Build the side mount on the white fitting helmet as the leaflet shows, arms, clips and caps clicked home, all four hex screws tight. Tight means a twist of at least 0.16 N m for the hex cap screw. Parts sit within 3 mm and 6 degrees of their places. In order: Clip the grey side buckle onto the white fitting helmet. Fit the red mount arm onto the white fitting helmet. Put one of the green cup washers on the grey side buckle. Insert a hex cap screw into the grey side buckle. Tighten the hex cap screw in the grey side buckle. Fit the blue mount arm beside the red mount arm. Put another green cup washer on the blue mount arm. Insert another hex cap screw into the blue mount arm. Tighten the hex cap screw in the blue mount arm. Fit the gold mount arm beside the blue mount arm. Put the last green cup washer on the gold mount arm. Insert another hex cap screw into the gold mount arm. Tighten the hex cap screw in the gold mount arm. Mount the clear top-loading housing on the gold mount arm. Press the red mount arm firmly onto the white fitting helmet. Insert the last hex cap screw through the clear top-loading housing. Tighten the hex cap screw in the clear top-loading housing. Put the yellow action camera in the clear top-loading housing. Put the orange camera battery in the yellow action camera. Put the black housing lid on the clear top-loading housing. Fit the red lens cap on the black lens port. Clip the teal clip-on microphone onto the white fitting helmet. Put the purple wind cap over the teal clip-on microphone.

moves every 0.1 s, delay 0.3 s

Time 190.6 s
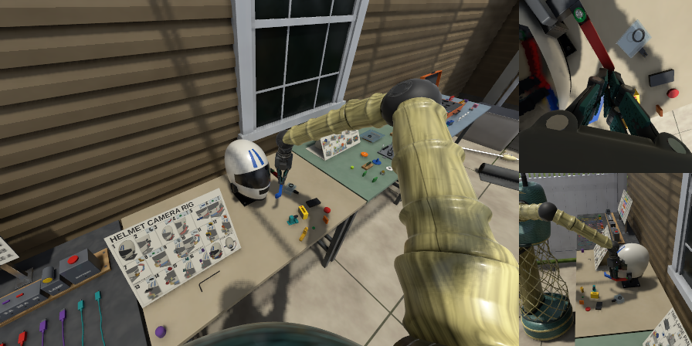C540 R532673448500600500596500472006e590545371 E485540

R503500494500554500500
R502499493499555500500
R500499493499555500500
R499499493500556500500e476483499
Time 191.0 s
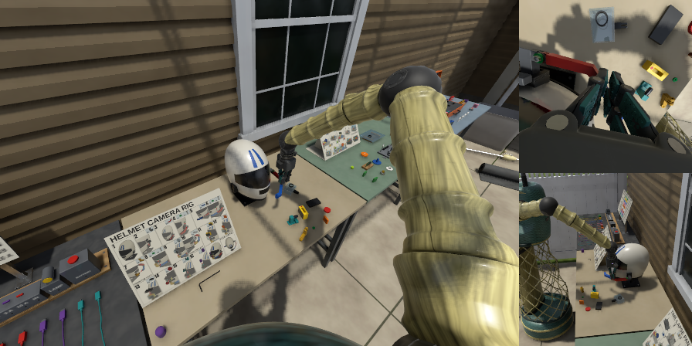C540 R534673446499600501545501411006e586538370 E485540

R497499493500556500500e473484499
R496499494500557501500
R495499495500557501500
R493499496500558500500
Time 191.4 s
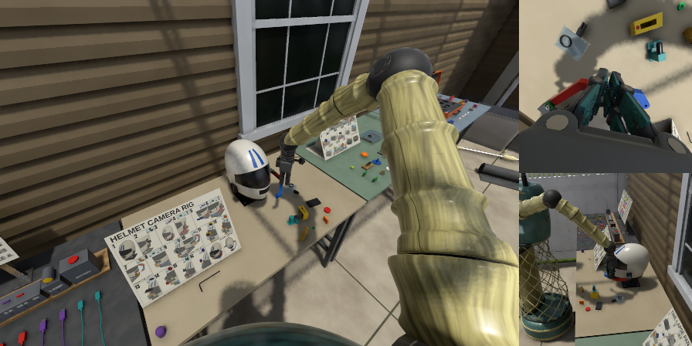C540 R534673443500600501464501407006e576530370 E485540

R493499497500558500500
R492499499500558501500
R492500500500558501500
R493499502500558501500e464499498
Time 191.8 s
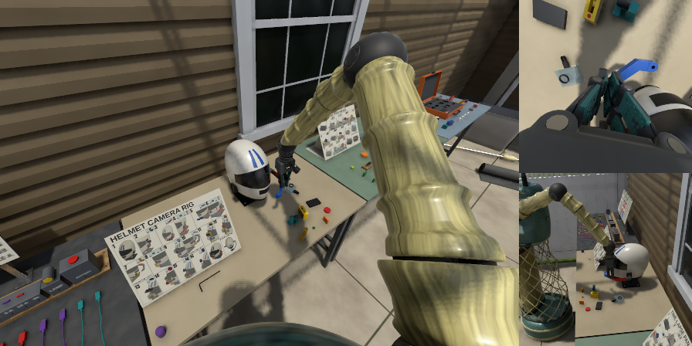C540 R532673441501600501405501468006e560523369 E485540

R494500503500552500500e469500497
R495500503500544500500
R497499503501528500500
hold
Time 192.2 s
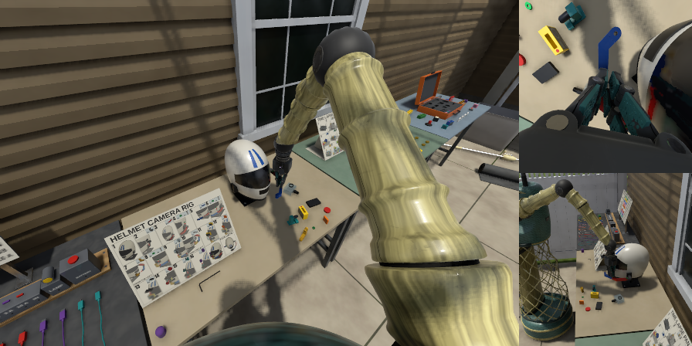C540 R529673441500600499415501552006e543521368 E485540

hold
R500499500501500500510
hold
R499499500500500500500
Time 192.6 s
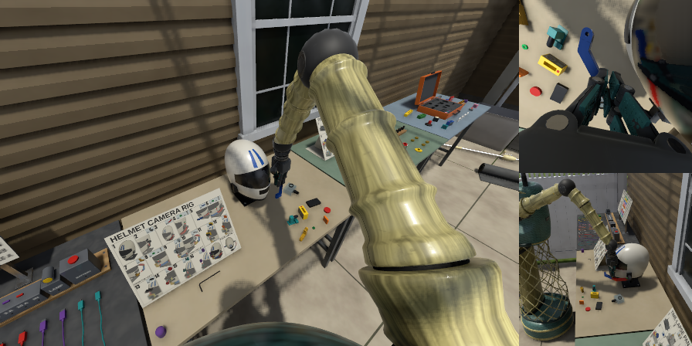C540 R528673442501600499436501577006e535522367 E485540

hold
R500500499500499500500
R502500498500486500500
R503500497500470500500
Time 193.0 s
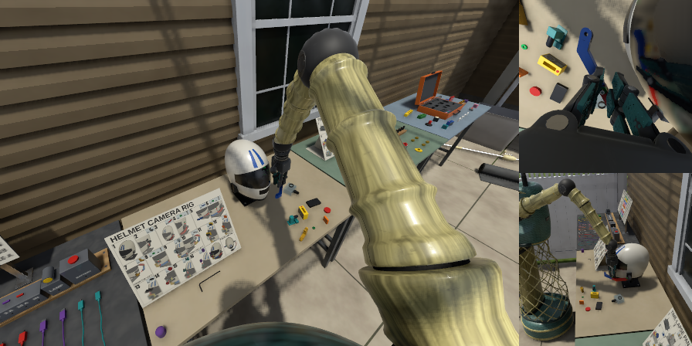C540 R528673442501600500436501577016e535522367 E485540

R505500497500456500500
R507500497500448500500
R506500498500450500500
R505499499500457499484
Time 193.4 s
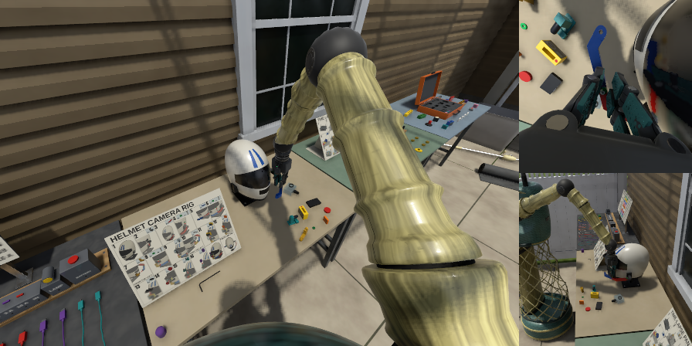C540 R529673441501600500416500554016e539521367 E485540

R503499499500474499500
R500499499500490500500
hold
hold
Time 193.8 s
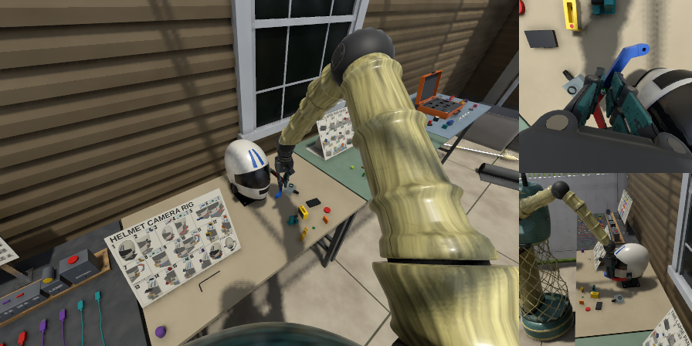C540 R531673441500600501401501488008e552522368 E485540

R499500500500505500500
R498500500500512500500
R498499500500515500500
R498500500500515500500
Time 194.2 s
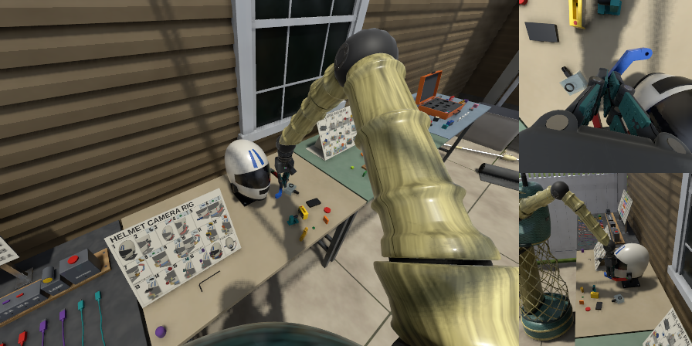C540 R531673441500600501401500484006e554522368 E485540

R499500500500510500500
R499499500500505500500
hold
hold
